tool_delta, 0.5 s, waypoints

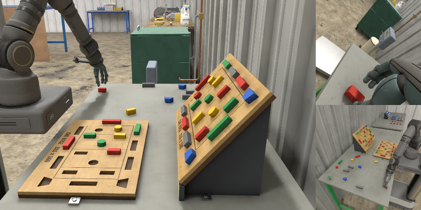R -276 385 1372, -1 100 -1, 30 1 96, 36, tips 12 15 104, 18 64 106, 3 64 106. Base. Camera 433, 0 34 94, 100 1 0

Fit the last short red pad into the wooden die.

R499502501499500500499t500500500m500500500 B500500500
